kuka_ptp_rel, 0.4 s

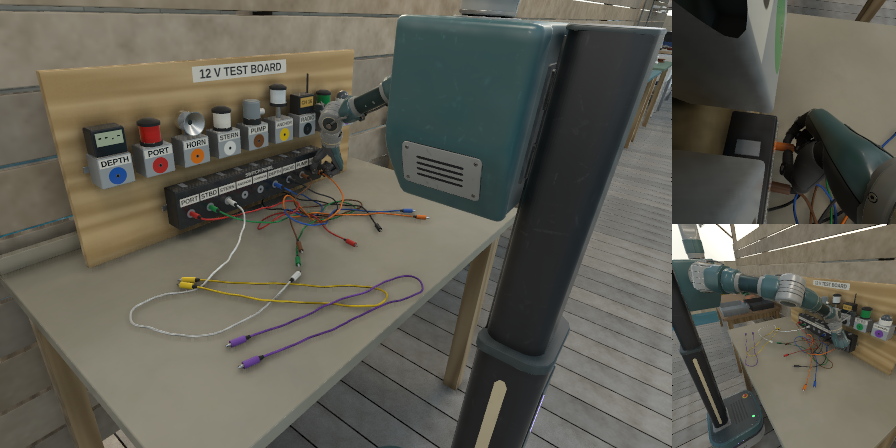R joints 80 48 -114 60 -102 49 -37, 662 -408 67, 51 33 -80, -23 -84 -49, 0, tips 12 40 104, 18 60 108, 7 45 63, -10 43 56, -22 41 51. Torso joints 758. Base. Camera -169 574 557, 53 -71 -46, -78 -62 5

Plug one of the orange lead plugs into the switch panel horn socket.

PTP_REL {A1 0.18, A2 2.50, A3 -0.55, A4 3.40, A5 -1.67, A6 -0.62, A7 1.66}
SET_base({forward 0.4, left 0.0, turn_left 0.18})
